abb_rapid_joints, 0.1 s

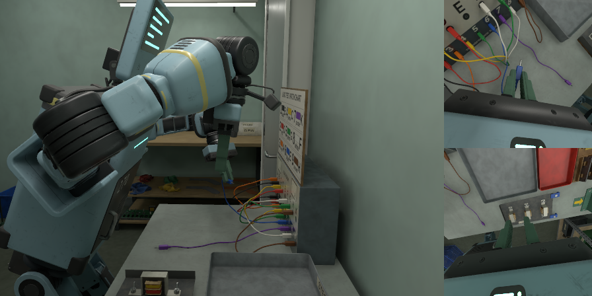R joints 149 61 -96 104 -60 115 -131, 395 -344 350, -12 1 -99, -1 -100 0, 25. L joints 115 55 -86 133 83 -65 25, 417 125 181, 29 -42 -86, -83 -56 0, 11. Torso joints 441. Base. Camera 399 -988 508, 0 98 -19, 100 0 0
T_ROB_R: MoveAbsJ [149.0,61.2,-95.6,103.7,-60.3,115.4,-131.0], vmax, fine, tool0;
T_ROB_R: g_MoveTo 24.8;
T_ROB_L: MoveAbsJ [115.5,55.0,-86.2,133.4,83.0,-65.2,24.9], vmax, fine, tool0;
T_ROB_L: g_MoveTo 10.8;
Set_torso [441.2];
Set_base [0.0,0.0,0.0];

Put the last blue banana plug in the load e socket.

T_ROB_R: MoveAbsJ [149.1,61.3,-95.6,103.7,-60.3,115.4,-131.0], vmax, fine, tool0;
T_ROB_L: MoveAbsJ [114.3,47.2,-85.1,128.8,70.8,-74.1,53.0], vmax, fine, tool0;
T_ROB_L: g_MoveTo 0.0;
Set_base [0.1,0.0,0.0];
